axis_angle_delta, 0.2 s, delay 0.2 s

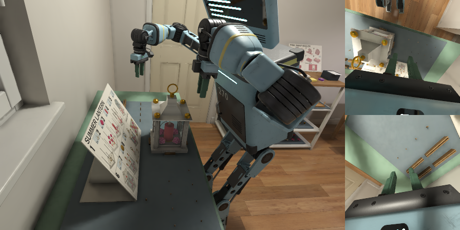R 478 -365 1091, 0 0 -100, 68 73 0, 33. L 342 160 1213, 0 0 -100, 14 99 0, 26. Base. Camera 668 771 1514, -30 -81 -51, -95 30 8

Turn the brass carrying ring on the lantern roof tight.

right position: 0.0 0.0 0.1
left position: -1.0 2.9 -0.4; rotation: 0.87 0.49 -0.13 0.4
base: 0.0 0.0 0.0
